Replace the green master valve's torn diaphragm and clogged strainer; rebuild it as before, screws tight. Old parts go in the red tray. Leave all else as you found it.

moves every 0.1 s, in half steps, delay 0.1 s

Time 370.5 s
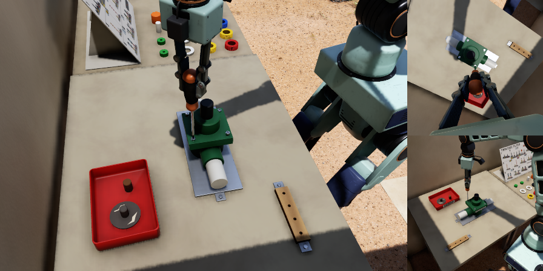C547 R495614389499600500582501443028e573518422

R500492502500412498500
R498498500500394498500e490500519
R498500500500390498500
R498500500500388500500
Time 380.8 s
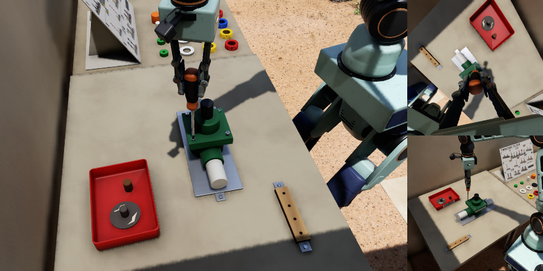C547 R495614389500600500402499521028e566520434

R500506504500612500500
R500506502502612500500
R500506502502614498500
R500506502502612498500
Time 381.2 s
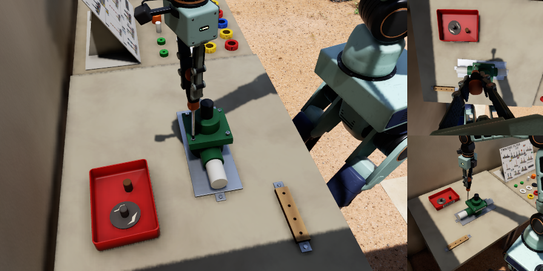C547 R495614389499600500460500592028e568520431

R502506502502612500500
R502506502502612500500
R502506502502612500500
R502506502502614498500
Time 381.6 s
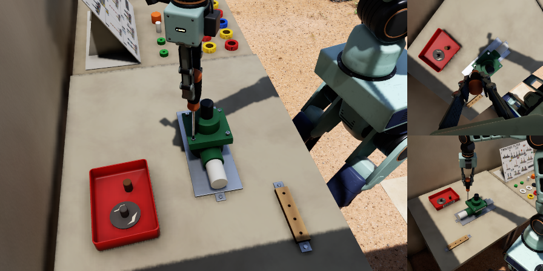C547 R495614389499600500541500591028e570519427

R502506502502612498500e501502492
R502506500502612500500
R502506502500612500500
R502506500500612500500
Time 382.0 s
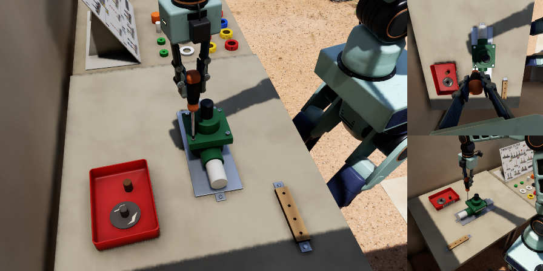C547 R495614389499600500595500531028e571519425

R502506500500612500500
R500506500502604498500
R500506500500568498500
hold
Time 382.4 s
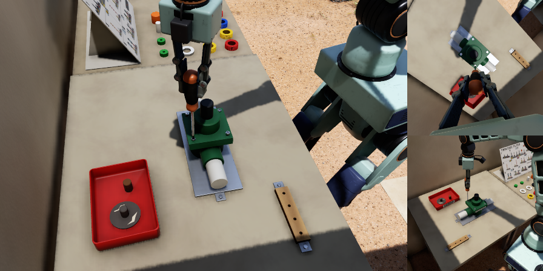C547 R495614389500600500588500453028e572519422

hold
hold
R500496500
R502488502502494500500
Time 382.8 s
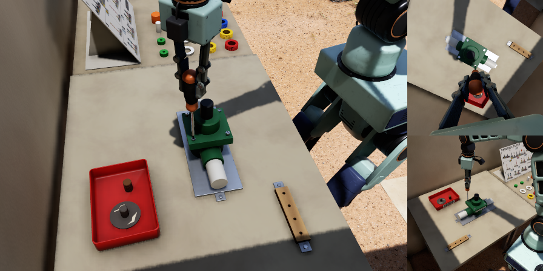C547 R495614389500600500582500443028e572519422

R502488502500454500500
R500494502500412500500
R496498502500394498500
R498500500500390498500
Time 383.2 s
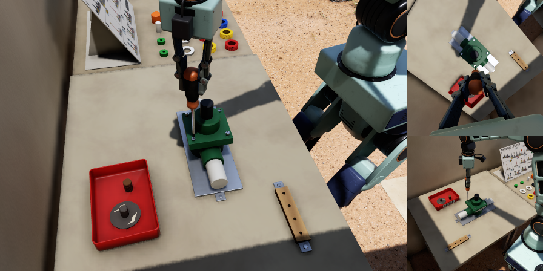C547 R495613390500600500596500473028e573518423

R498500500500388498500
R498500500500388500500e490502517
R498500498498388500500
R500500500498388500500
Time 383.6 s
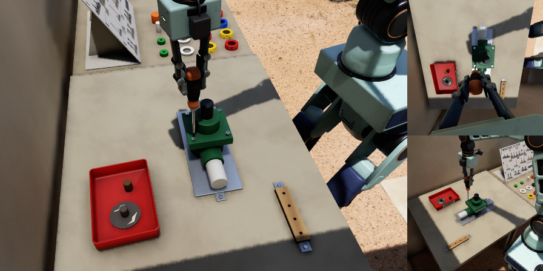C547 R495613390500600501585500553028e571519426

R500500498500390498500
R500500498500390498500
R498500498500390500500
R500498500500388500500
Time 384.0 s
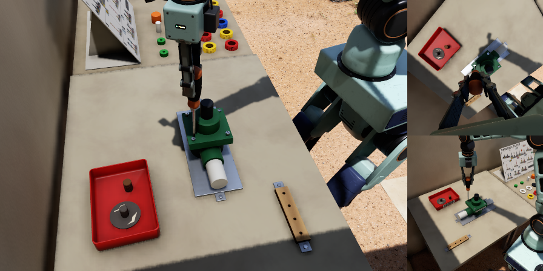C547 R495613389500600500518500598028e569519428

R502498498500388500500
R500500498500388500500
R500500500500390498500e489504522
R500500500500388498500
